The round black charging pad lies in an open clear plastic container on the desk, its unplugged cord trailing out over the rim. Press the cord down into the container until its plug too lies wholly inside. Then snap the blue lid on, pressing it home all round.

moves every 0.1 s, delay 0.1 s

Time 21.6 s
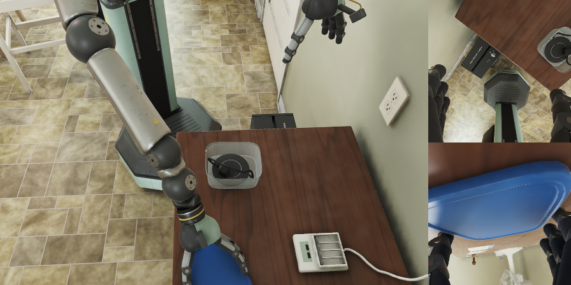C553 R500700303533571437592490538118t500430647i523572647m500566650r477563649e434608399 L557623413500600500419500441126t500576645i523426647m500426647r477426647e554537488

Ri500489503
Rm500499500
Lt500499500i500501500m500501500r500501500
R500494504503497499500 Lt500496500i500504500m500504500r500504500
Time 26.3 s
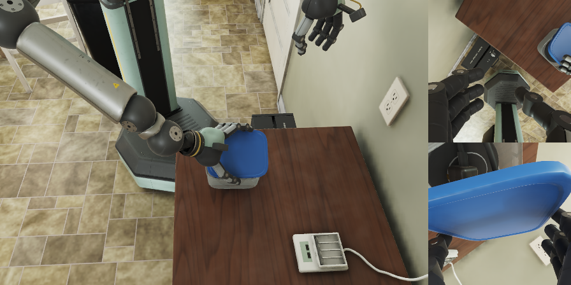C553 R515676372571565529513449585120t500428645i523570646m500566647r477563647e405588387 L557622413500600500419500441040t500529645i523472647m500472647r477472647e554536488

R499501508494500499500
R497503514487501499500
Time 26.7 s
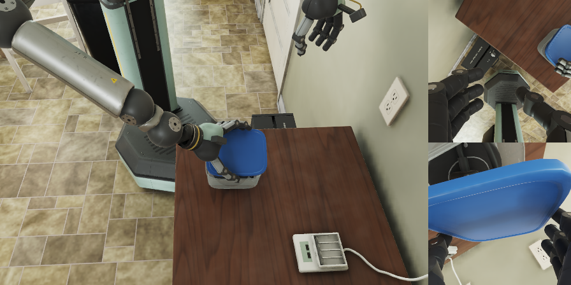C553 R514677375572567520513459590120t500428645i523570646m500566647r477563647e402587387 L557622413500600500419500441040t500530645i523472647m500472647r477472647e554536488

R498503510492501499500
R499500504
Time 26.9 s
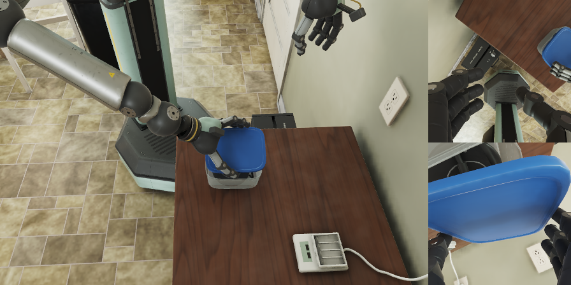C553 R514678379573567514513467594120t500428645i523570646m500566647r477563647e399587387 L557622414500600500419500441040t500530645i523472647m500472647r477472647e554536488

hold
hold
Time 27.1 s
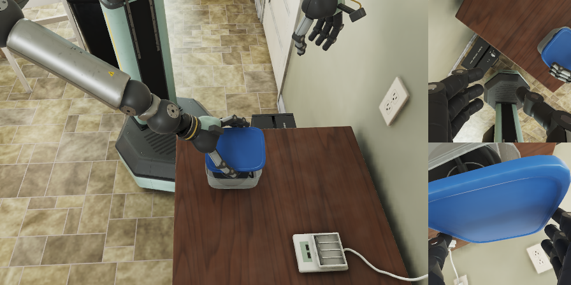C553 R513678379573567513513468594120t500428645i523570646m500566647r477563647e399587387 L557622414500600500419500441040t500530645i523472647m500472647r477472647e554536488

R500499501
hold
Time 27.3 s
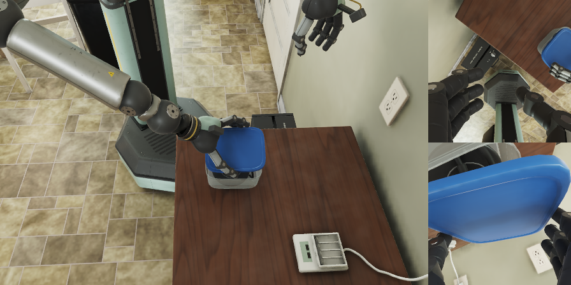C553 R514678379573567513513468594120t500428645i523570646m500566647r477563647e398587387 L557623413500600500419500441040t500530645i523472647m500472647r477472647e554536488

R500499501
hold
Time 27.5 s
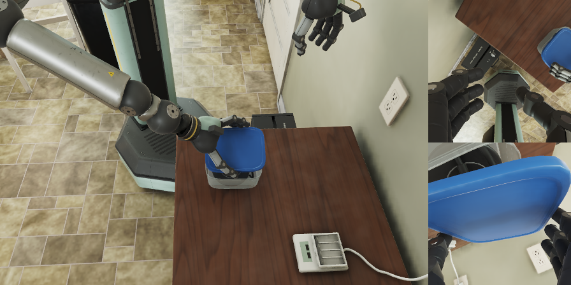C553 R514678379573567513513468594120t500428645i523570646m500566647r477563647e398587387 L557622414500600500419500441040t500530645i523472647m500472647r477472647e554536488

hold
R500503497492499503500
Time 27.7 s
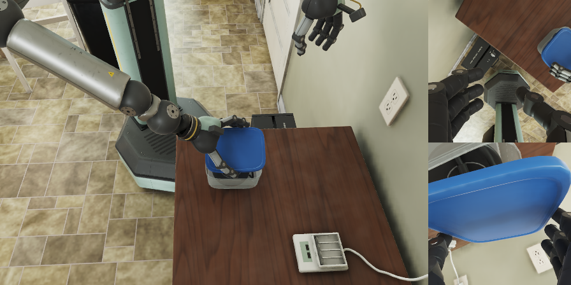C553 R514678378573567513513468594120t500428645i523570646m500566647r477563647e399587387 L557622414500600500419500441040t500530645i523472647m500472647r477472647e554536488

R499507494485498506500
R499509495484499506500e513493499
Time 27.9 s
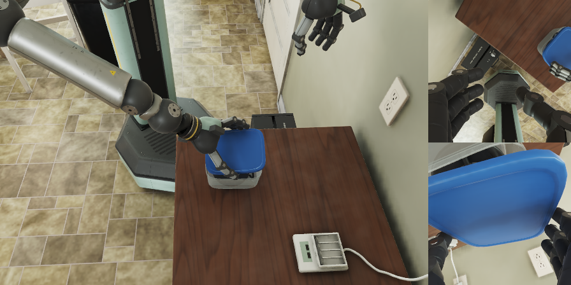C553 R514680377571570509513475596120t500428645i523570645m500566647r477563647e399587387 L557622413500600500419500441040t500530645i523472647m500472647r477472647e554536488

R499510497487500504500e509497500
R499506499492500501500e506500500
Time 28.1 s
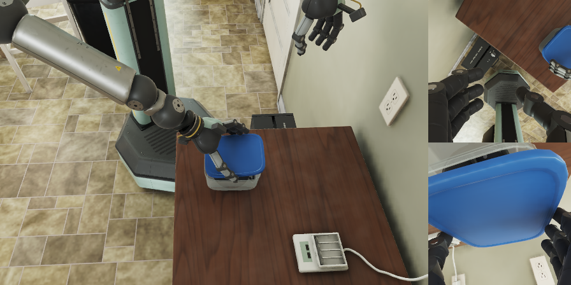C553 R513682376567574500513489599120t500429645i523571645m500566647r477563647e402585386 L557622414500600500419500441040t500530645i523472647m500472647r477472647e554536488

Re503501500
hold
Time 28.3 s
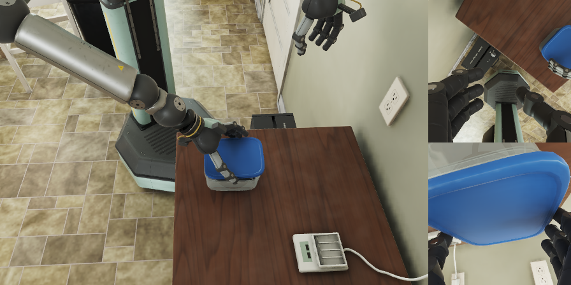C553 R513683376568574498513491599120t500429645i523571645m500566647r477563647e402585386 L557622414500600500419500441040t500530645i523472647m500472647r477472647e554536488

hold
R500499499502500502500
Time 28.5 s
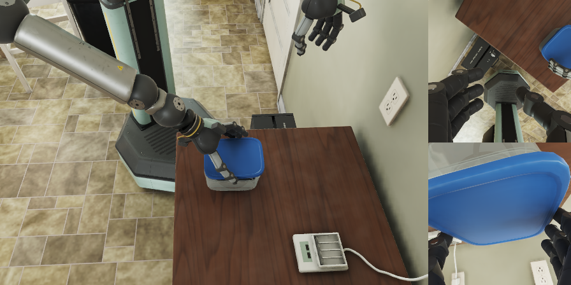C553 R513683376568574498513491599120t500429645i523571645m500566647r477563647e402585386 L557622414500600500419500441040t500530645i523472647m500472647r477472647e554537488

R499498496504500504500
R499497494504500505500
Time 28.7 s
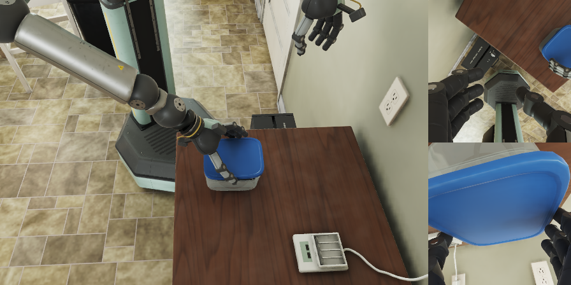C553 R513683375566575499513489599120t500429645i523571645m500566647r477563647e403585386 L557622414500600500419500441040t500530645i523472647m500472647r477472647e554537488

R499498495504500505500
R499499498
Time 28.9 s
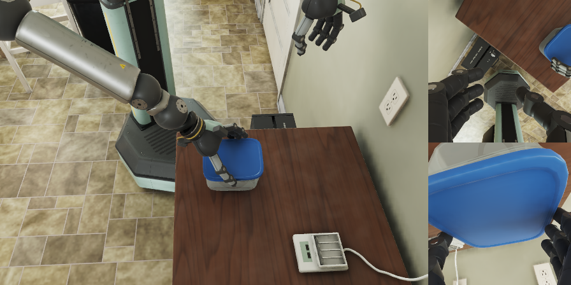C553 R512682374563577502513487598120t500429645i523571645m500566647r477563647e404583386 L557622414500600500419500441040t500530645i523472647m500472647r477472647e554537488

R499499500
hold
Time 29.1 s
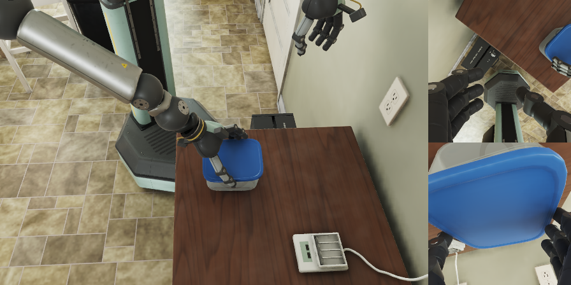C553 R512683373562578503514485598120t500429645i523571645m500566647r477563647e405583386 L557622414500600500419500441040t500530645i523472647m500472647r477472647e554537488

hold
hold
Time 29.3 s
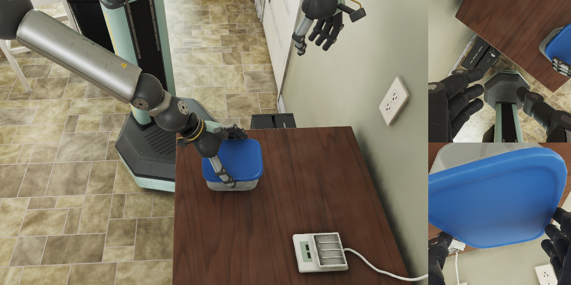C553 R512682373562578503514485598120t500429645i523571645m500566647r477563647e405583386 L557622414500600500419500441040t500530645i523472647m500472647r477472647e554537488

R501502502
R501504502498500501500
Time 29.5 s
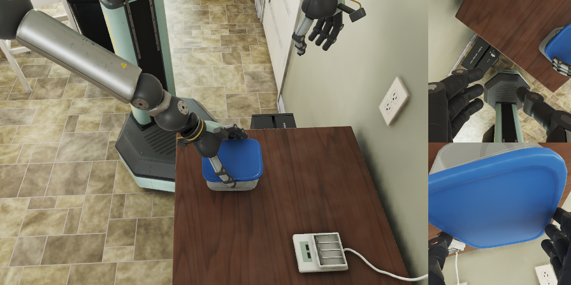C553 R512683373562578503514485598120t500429645i523571645m500566647r477563647e405583386 L557622414500600500419500441040t500530645i523472647m500472647r477472647e554537488

R501505502497500501500
R500504502497500501500
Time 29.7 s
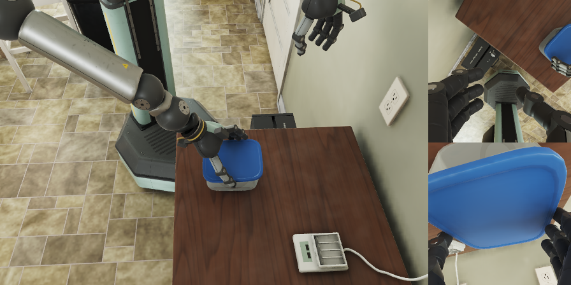C553 R512684373562579502514487598120t500429645i523571645m500566647r477563647e406583386 L557622414500600500419500441040t500530645i523472647m500472647r477472647e554537488

R500504503497500501500
R500504503497500501500
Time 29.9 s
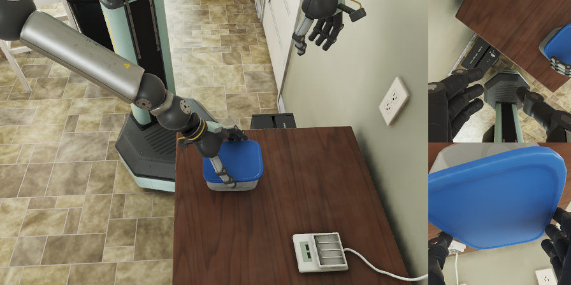C553 R512684374561579500514489598120t500429645i523571645m500566647r477563647e406583386 L557622414500600500419500441040t500530645i523472647m500472647r477472647e554537488

hold
R500501501
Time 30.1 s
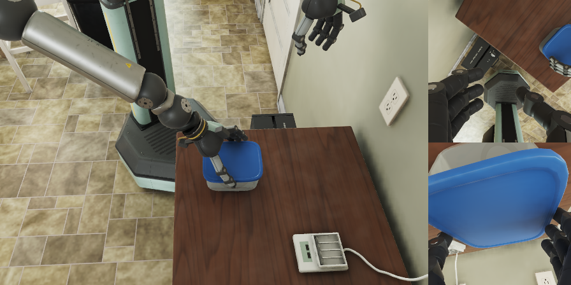C553 R512685374561580499514491599120t500429645i523571645m500566647r477563647e407583386 L557622414500600500419500441040t500530645i523472647m500472647r477472647e554537488

hold
hold
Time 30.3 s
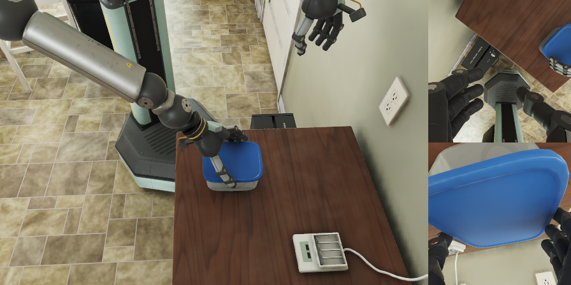C553 R512685374561580499514491599120t500429645i523571645m500566647r477563647e407583386 L557622414500600500419500441040t500530645i523472647m500472647r477472647e554537488

L496506497498501502500t500498500i500502500m500502500r500502500
L492515491496503504500t500494500i500505500m500505500r500505500
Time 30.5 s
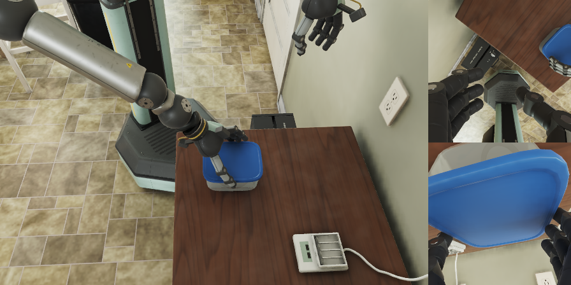C553 R512685374561580499514491599120t500429645i523571645m500566647r477563647e407584386 L557623413500600500419499441040t500530645i523472647m500472647r477472647e554537488

L487525485493505506500t500491500i500509500m500509500r500509500
L482533478491507508500t500489500i500511500m500511500r500511500
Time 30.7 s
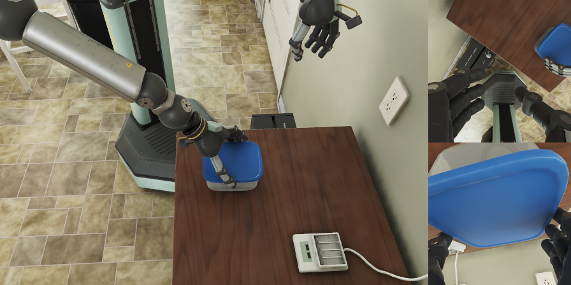C553 R512685374561580499514491599120t500429645i523571645m500566647r477563647e407584386 L554627410496600496418494444035t500527645i523475647m500475647r477475647e555539488

L478541473489508511500t500488500i500511500m500511500r500511500
L475545470488509512500t500497499i500501500m500501500r500501500
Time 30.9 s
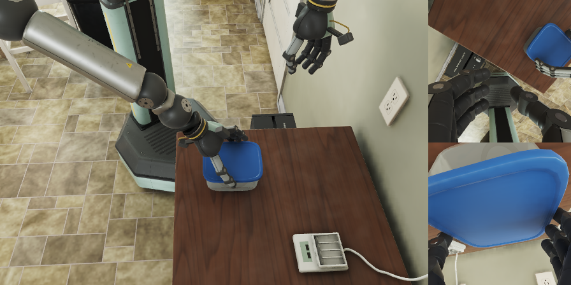C553 R512685374561580498514491599120t500429645i523571645m500566647r477563647e407584386 L550635405489599490415485449022t500521645i523481647m500481647r477481647e558544487

L475546470487509512500t500492498i500504499m500504499r500504499
L473547468487510513500t500498500i500503500m500503500r500503500
